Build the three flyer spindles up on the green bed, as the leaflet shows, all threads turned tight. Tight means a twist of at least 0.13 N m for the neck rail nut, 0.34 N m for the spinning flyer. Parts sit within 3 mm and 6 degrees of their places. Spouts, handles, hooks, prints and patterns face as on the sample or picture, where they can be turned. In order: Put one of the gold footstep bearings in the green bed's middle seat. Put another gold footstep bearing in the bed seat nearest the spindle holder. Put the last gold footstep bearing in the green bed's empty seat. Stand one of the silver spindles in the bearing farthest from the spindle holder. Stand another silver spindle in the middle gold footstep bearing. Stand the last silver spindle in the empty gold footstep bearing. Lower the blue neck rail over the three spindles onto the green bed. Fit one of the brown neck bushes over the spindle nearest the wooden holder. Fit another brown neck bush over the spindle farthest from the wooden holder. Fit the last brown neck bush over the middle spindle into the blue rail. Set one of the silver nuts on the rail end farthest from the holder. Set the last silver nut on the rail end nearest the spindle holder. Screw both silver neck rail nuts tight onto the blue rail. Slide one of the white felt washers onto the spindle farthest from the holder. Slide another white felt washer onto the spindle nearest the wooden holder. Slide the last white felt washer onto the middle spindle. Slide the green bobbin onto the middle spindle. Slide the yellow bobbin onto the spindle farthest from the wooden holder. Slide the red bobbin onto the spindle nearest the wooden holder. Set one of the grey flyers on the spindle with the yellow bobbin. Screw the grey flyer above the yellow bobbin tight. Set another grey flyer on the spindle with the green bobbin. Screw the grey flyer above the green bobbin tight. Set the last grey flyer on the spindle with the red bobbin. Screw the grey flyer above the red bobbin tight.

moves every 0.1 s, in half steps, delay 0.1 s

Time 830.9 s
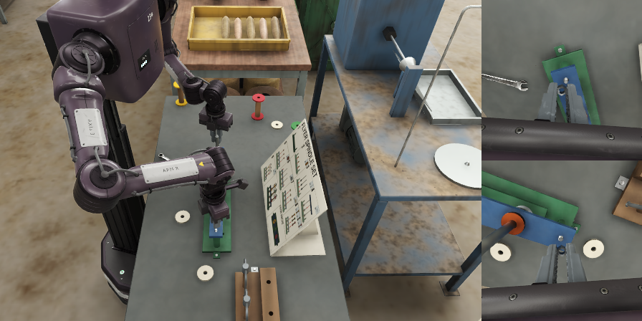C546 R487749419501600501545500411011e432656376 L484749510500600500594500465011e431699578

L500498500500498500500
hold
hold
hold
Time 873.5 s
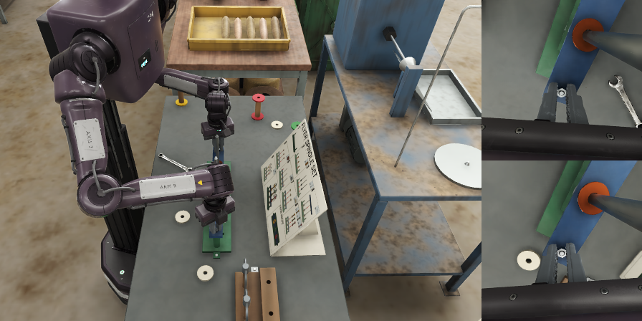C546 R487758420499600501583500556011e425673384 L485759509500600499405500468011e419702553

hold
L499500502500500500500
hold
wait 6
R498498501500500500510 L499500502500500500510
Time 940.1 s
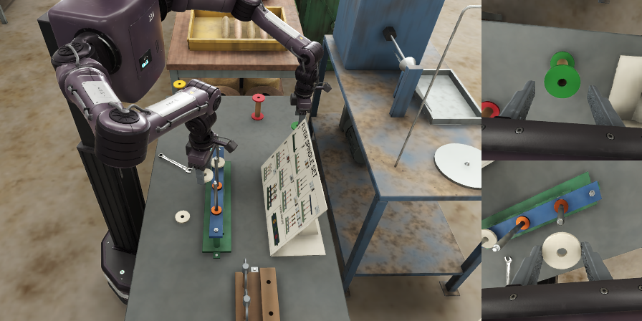C546 R479719441500600500473500404050e448624379 L563750542500600501502501400069e506649577

hold
R496500499
hold
hold
R511498497
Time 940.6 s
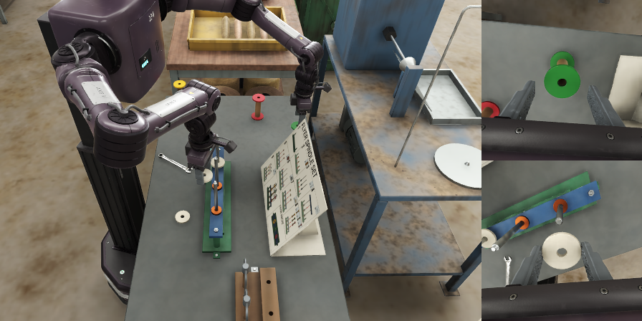C546 R478719440500600500473500404050e448624379 L563750542500600501502501400069e506649577

R525498492498498499500
R534502490
R536506491
R522512493
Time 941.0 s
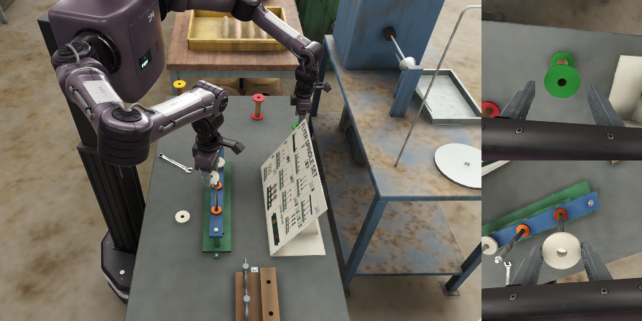C546 R486720438500600500473500404050e450624380 L563750542500600501502501400069e506649577

R507518498
R498522499
R496522499
R498520499499502496500
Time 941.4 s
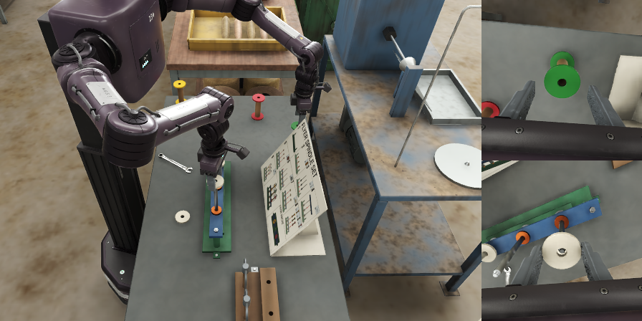C546 R487725438500600500473500404050e451627381 L563750542500600501502501400069e506648577

R498520499498502491500
R498522499496500482500
R498522499494500476500
R498524499492500469500e495514497
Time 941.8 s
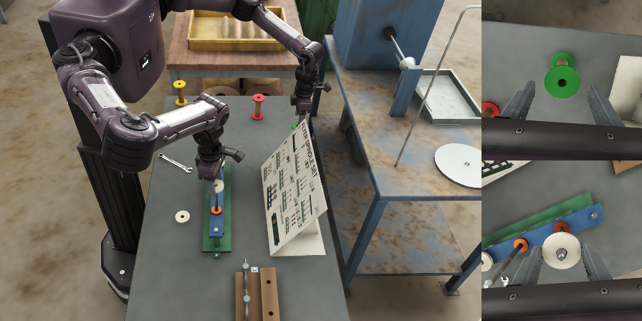C546 R487729438512599497473500404050e450630380 L563750542500600501502501400069e506648577

R498528499491500464500e496516499
R498528501491500464500e498524501
R498526499491500464490
R500522500492498469500
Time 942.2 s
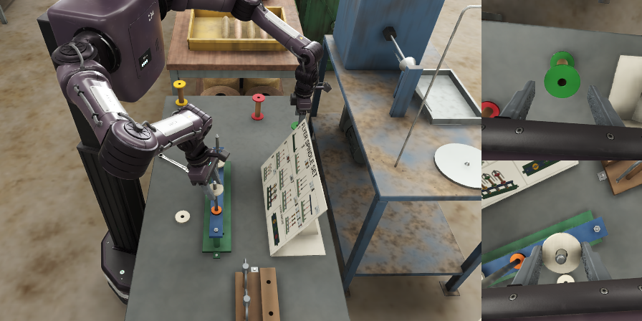C546 R487736438537592489473500404049e449635380 L563750542500600501502501400069e506648577

R498512499494500484500
R498502499
R500498500501500498503
hold
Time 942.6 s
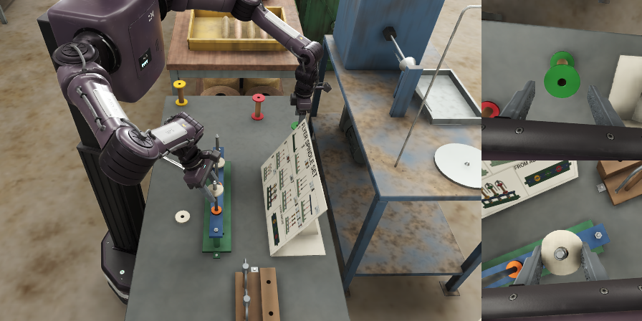C546 R487738438544589487473499404046e448637380 L563750542500600501502501400069e506648577

hold
hold
R498510499
R498524499499500498500
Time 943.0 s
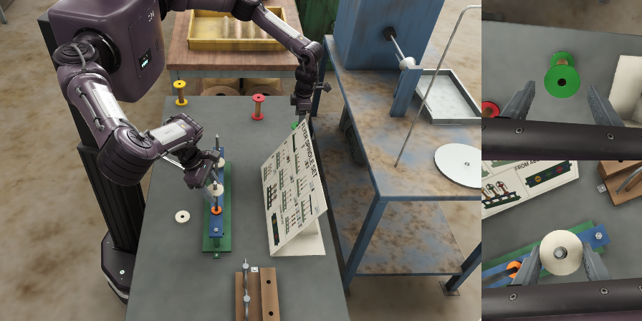C546 R487738438544589487473500404050e448637379 L563750542500600501502501400069e506648577

R498538499499500496500e490530499
R498548499500500494500e478542496
R496554499500500494500e484540500
R496552499500500494500e495532505
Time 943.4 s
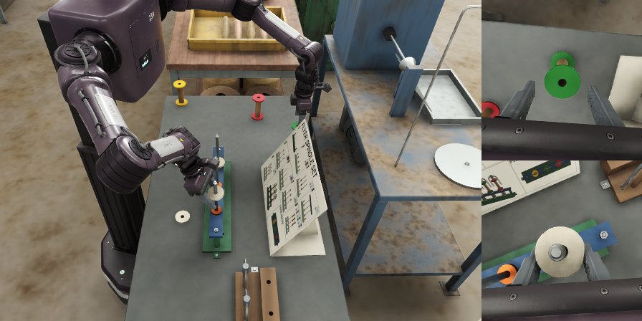C546 R487749438547587486472500404050e446645379 L563750542500600501502501400069e506648577

R498542499500500494500e500524506
R498528499e502516507
R498518499e499512504
R498514501e496512501
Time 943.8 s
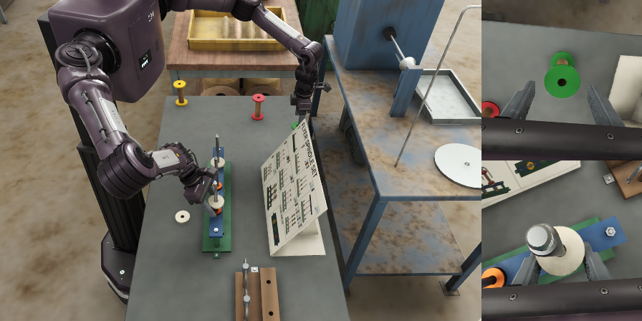C546 R487756438549586486472500404050e445649380 L563750542500600501502501400069e506648577

R498508499
hold
hold
hold
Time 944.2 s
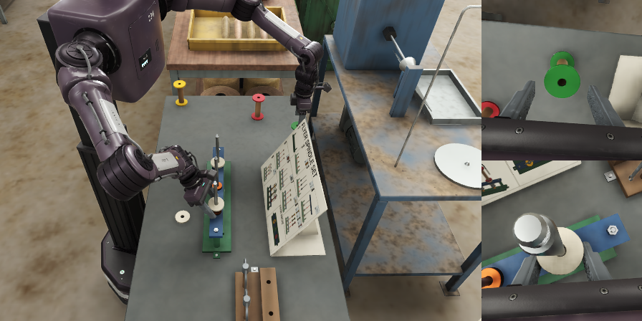C546 R487757438550586486472500404050e445650380 L563750542500600501502501400069e506648577

hold
R498498499500500500513
hold
hold
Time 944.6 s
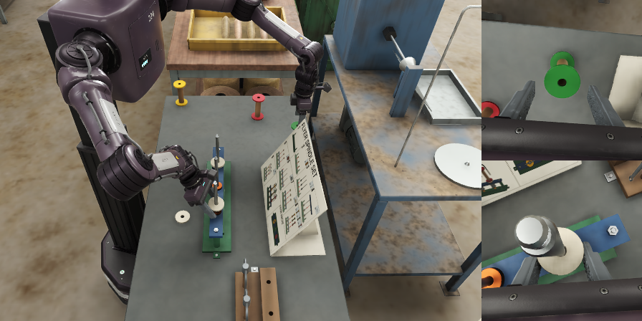C546 R487757438549586486472500404050e445650380 L563750542500600501502501400069e506648577

hold
hold
hold
R493494502e491504496
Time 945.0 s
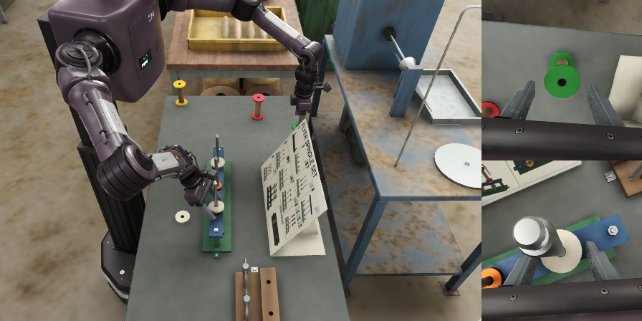C546 R487757438549586486472500404063e445650380 L563750542500600501502501400069e506648577

R487482503e476506490
R478468505500500500503e467502483
R467458508499500502500
R455464513502500507500
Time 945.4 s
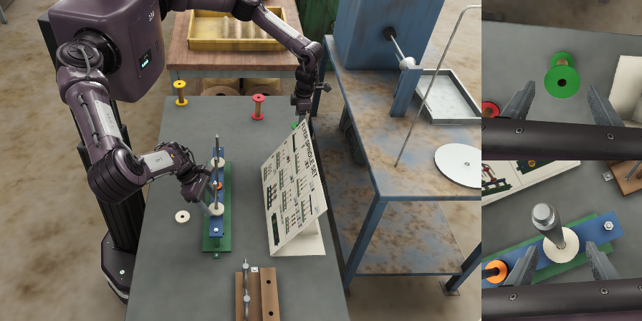C546 R483751439549586486473500404063e439650377 L563750542500600501502501400069e506648577

R448486515505500514500
R442516518507500522500
R435542518508500531500
R437560519507500535500
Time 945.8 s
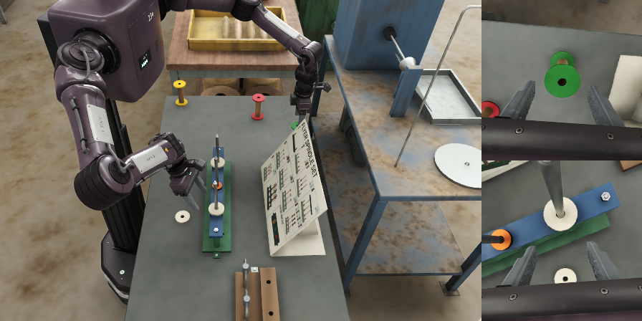C546 R472751443537592490473500404066e434653376 L563750542500600501502501400069e506648577

R442570518509500536500
R448572515510500534500
R455568513508500531500
R464554511507500527500
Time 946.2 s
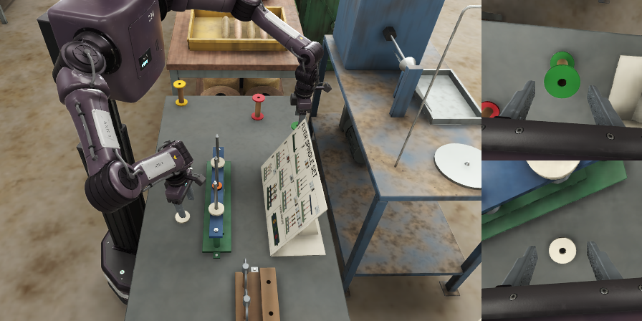C546 R461767447512599496473500404066e436662381 L563750542500600501502501400069e506648577

R475536508506500518500
R487520503504500509500
hold
R498500499
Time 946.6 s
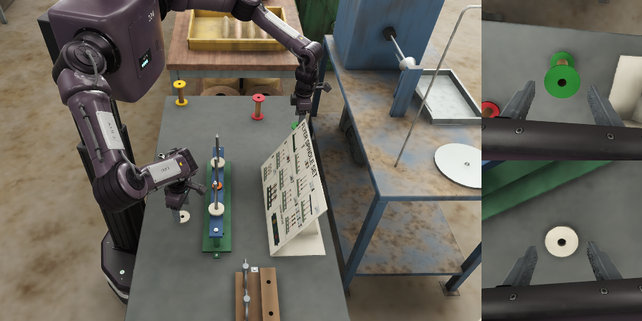C546 R456774448500600500473500404066e438666384 L563750542500600501502501400069e506648577

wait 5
R498500499
hold
hold
R500510500
R501522498
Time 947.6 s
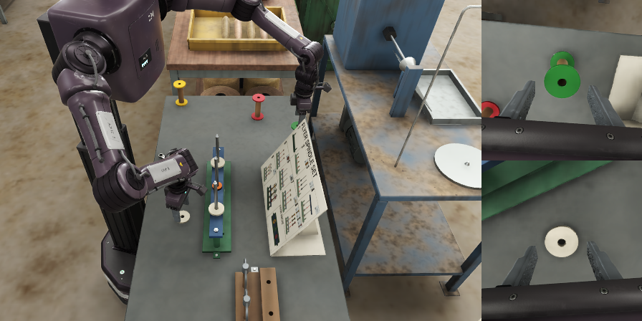C546 R457775448500600500473500404066e438666384 L563750542500600501502501400069e506648577

R498530499
R498530499
R498526499500500500500
R498518499e512506511
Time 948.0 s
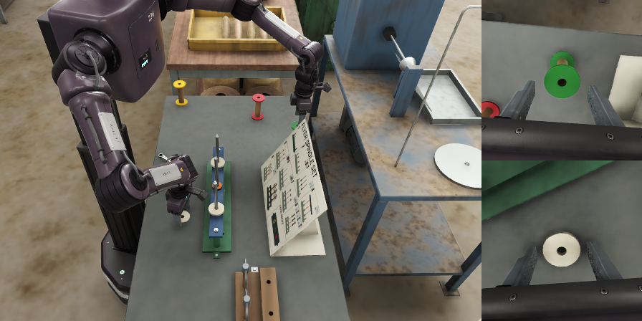C546 R457781448500600500473500404066e438669386 L563750542500600501502501400069e506648577

R498510499
hold
hold
R498502499
R498502499500500500497
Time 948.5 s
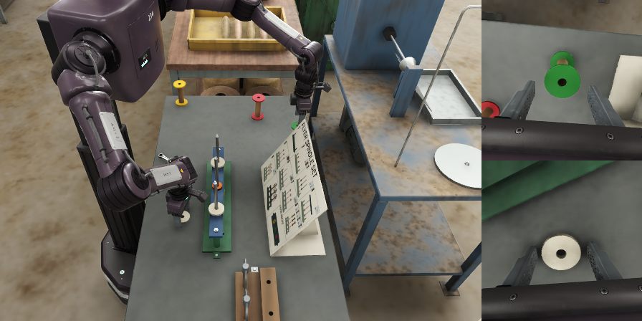C546 R457782448500600500473500404065e439669387 L563750542500600501502501400069e506648577

hold
hold
hold
hold
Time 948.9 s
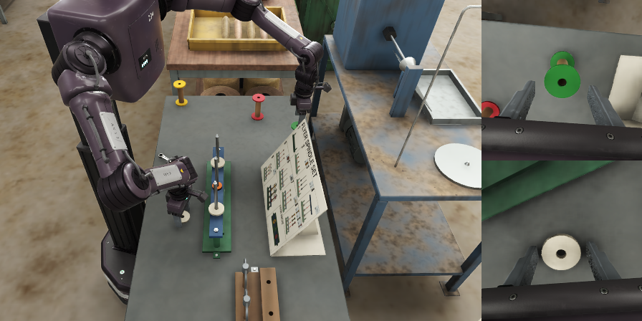C546 R457782448500600500473500404062e439669387 L563750542500600501502501400069e506648577

R498500499500500500497
hold
R498500499500500500497
hold
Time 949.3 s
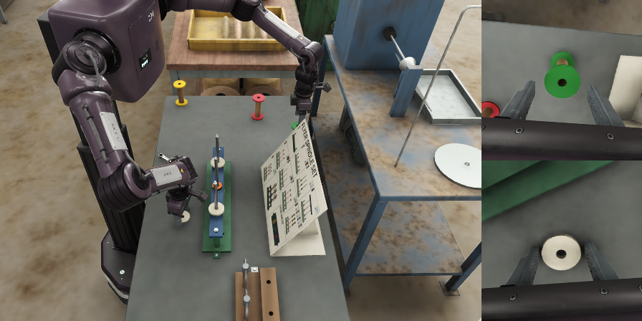C546 R457782448500600500473500404056e439669387 L563750542500600501502501400069e506648577

R498500501500500500497
hold
R498500499500500500497
hold
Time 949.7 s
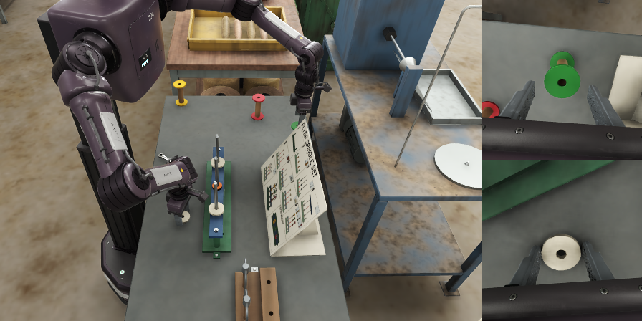C546 R457782448500600500473500404051e439669387 L563750542500600501502501400069e506648577

R498500499
hold
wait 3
R498494499
R498486499
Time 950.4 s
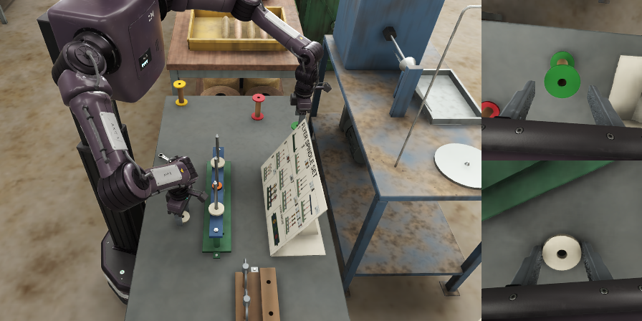C546 R457782448500600500473500404051e439669386 L563750542500600501502501400069e506648577

R498476499
R498466501500500500497
R497446510500500500496
R497426520500500500509
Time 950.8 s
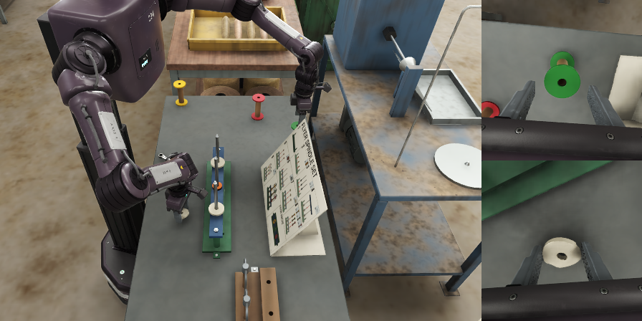C546 R457777448500600500473500404050e439667385 L563750542500600501502501400069e506648577

R499412529
R501412529
R501446519
hold
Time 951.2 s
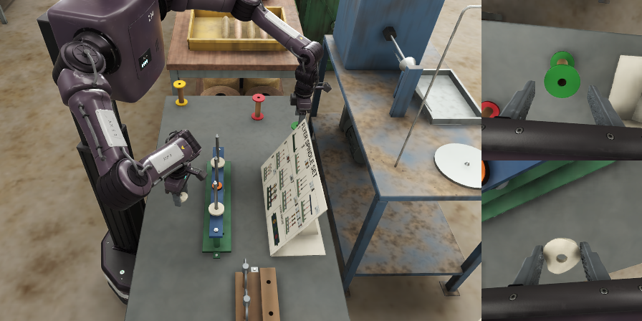C546 R457758454500600500473501404049e442663385 L563750542500600501502501400069e506648577

hold
hold
R498498499
hold
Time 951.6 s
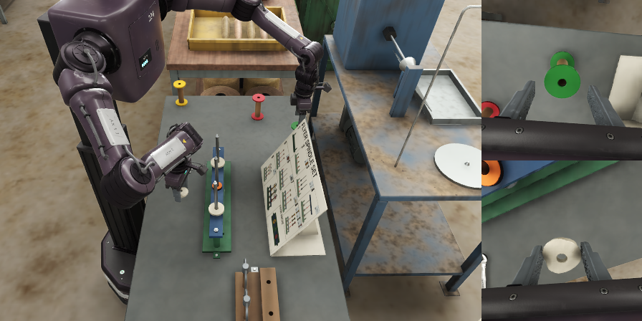C546 R457757454500600500473500404049e443663385 L563750542500600501502501400069e506648577

R499494502
R503484503
R511466507
R520446511e539470508
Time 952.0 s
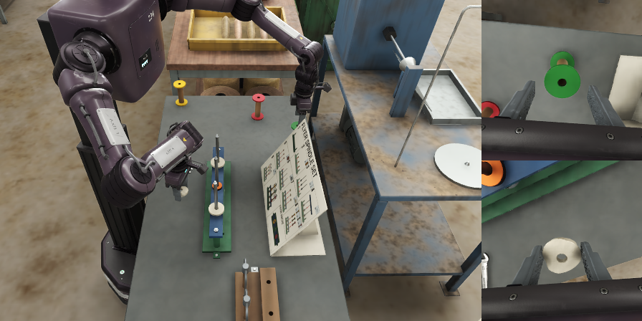C546 R457756454500600500473500404049e443663385 L563750542500600501502501400069e506648577

R527428517e562444514
R532418521e573422521
R535416524e572408525
R539418525e566400534
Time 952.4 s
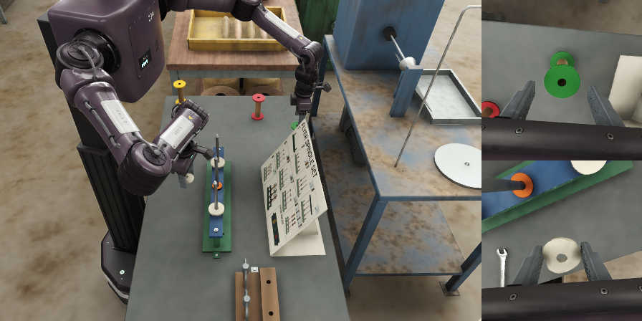C546 R464739458500600500473500404049e459646389 L563750542500600501502501400069e506648577

R544426528e556402539
R548440531e545412541
R540458527e532432537
R528474518e517456523
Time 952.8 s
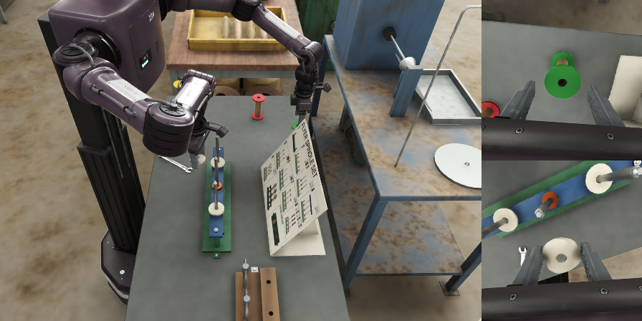C546 R475724465500600500473500404049e469627398 L563750543500600501502501400069e506648577

R516486508e507480512
Re501494502
hold
hold
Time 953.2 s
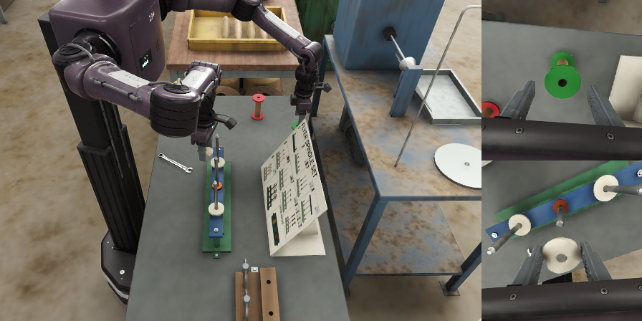C546 R478721466500600500473500404049e470624399 L564750543500600500502500400069e506648577

hold
hold
R505500497
R514500495
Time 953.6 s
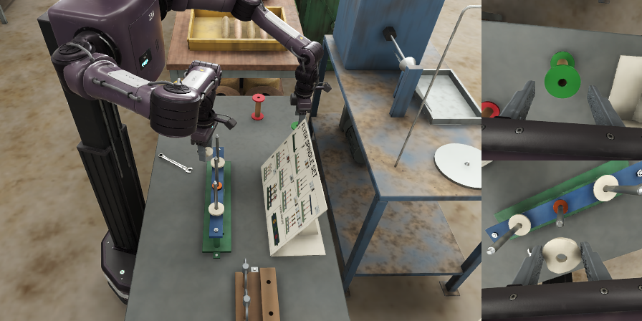C546 R479722466500600500473500404049e470624399 L563750543500600500502500400069e506648577

R520498493
R523498490
R523500490
R523500491
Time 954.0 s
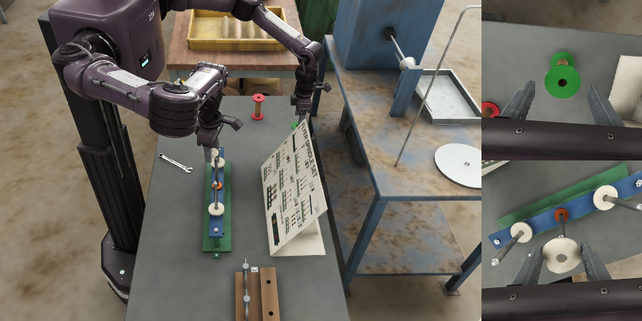C546 R484722465500600500473500404049e469624399 L563750543500600501502501400069e506648577

R514504493
R507508496
hold
R498502499
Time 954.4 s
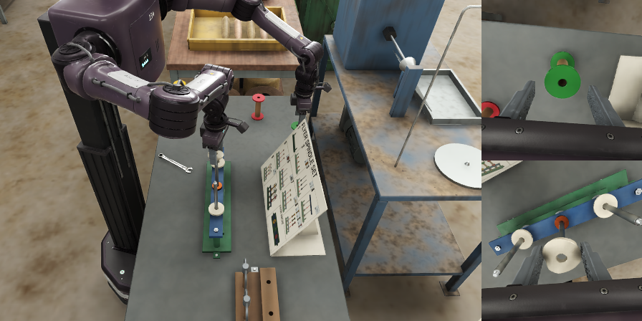C546 R487723464500600500473500404049e469625399 L563750543500600500502501400069e506648577

R496500499
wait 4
R496498499
hold
hold
R497504497
R497508497
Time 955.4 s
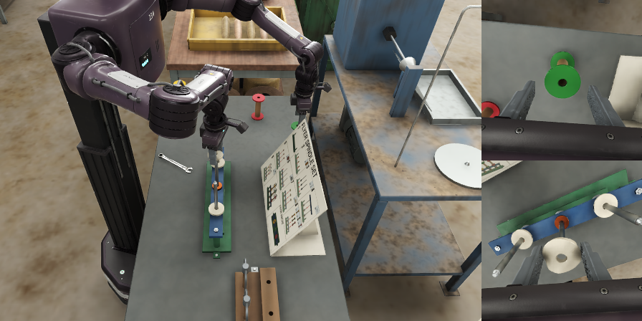C546 R486723464500600500473500404049e469625399 L563750543500600500502501400069e506648577

R499512498
R498514499
R496516499501500498500
R496516499
